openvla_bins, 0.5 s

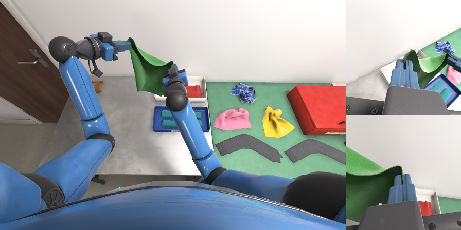R 7 -209 685, -3 -72 69, 95 -23 -19, 2. L -182 -273 607, 59 -39 71, 74 62 -27, 2. Base. Head 0 60. Camera 891, 0 -50 -87

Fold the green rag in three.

147 126 135 83 102 95 0 132 139 155 124 148 166 0 128 128 128 128 128
